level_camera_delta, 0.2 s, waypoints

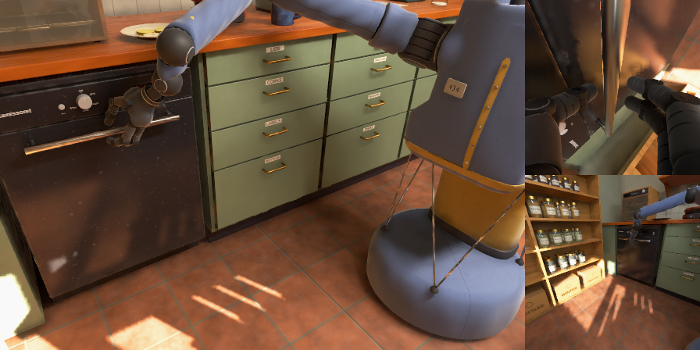R -435 477 1031, -73 64 24, 40 68 -61, 39, tips 0 -33 176, 15 29 178, -15 29 178. Camera 1171, 0 52 85, 100 -1 0

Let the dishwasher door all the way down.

R485517510498499499487t500506500i500492500m500492500
